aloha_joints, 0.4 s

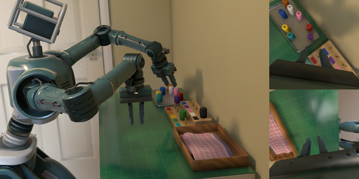R joints 101 63 -84 119 -78 101 -32, 380 -261 133, 0 0 -100, -100 1 0, 24. L joints 118 29 -121 85 85 -77 -87, 598 233 130, 39 32 -87, 64 -77 0, 38. Torso joints 251. Base. Camera 262 -1543 582, 9 96 -25, 99 -11 -6
[2.060, 0.514, -2.112, 1.485, 1.488, -1.340, -1.515, 0.34, 1.768, 1.104, -1.474, 2.074, -1.355, 1.763, -0.563, 0.22, 0.251, 0.000, 0.000, 0.000]

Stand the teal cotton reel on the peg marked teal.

[2.071, 0.640, -2.168, 1.525, 1.458, -1.383, -1.416, 0.34, 1.763, 1.105, -1.477, 2.077, -1.361, 1.758, -0.564, 0.22, 0.254, 0.000, 0.000, 0.000]
